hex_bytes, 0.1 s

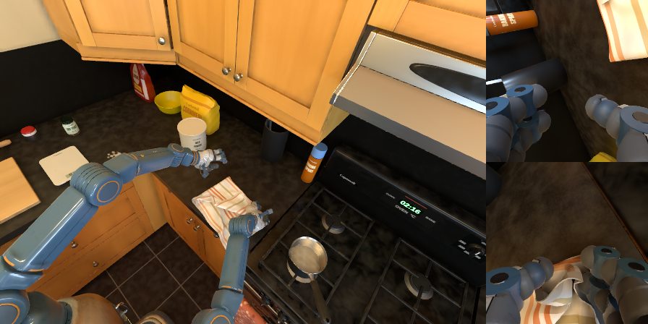R 147 910 524, 43 64 63, 40 49 -77, 24, tips 0 -24 116, 15 22 118, -15 22 118. L -50 794 712, 76 53 37, -55 83 -7, 35, tips 0 30 116, 15 -28 117, -15 -28 118. Camera 1870, 6 74 67, 100 -8 0

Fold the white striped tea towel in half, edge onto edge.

800800800800800800E1880080F8008007EF8018007ED801800800800800800800B0F800800800800800800800800800
